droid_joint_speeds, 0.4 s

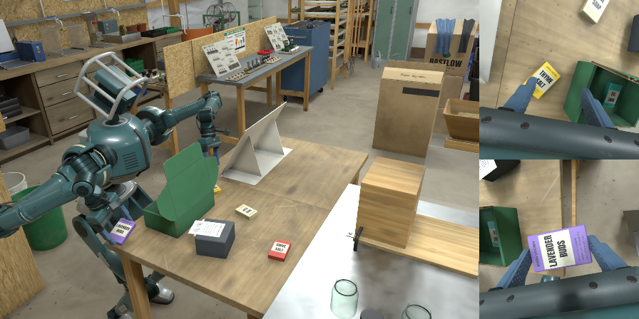R joints 127 103 -104 132 -74 94 -149, 303 -355 938, 21 26 -94, 6 -97 -25, 89. L joints 106 59 -90 129 -81 76 -110, 380 154 938, 20 -27 -94, -5 -96 26, 71. Torso joints 279. Base. Camera 1095 -1088 1696, -38 80 -46, 91 41 -4

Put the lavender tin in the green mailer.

[-0.01, -0.02, -0.01, -0.01, 0.00, -0.01, 0.00, 0.31, -0.01, 0.00, -0.01, -0.02, 0.00, 0.00, -0.01, 0.35, 0.000, -0.076, 0.000, -0.373]
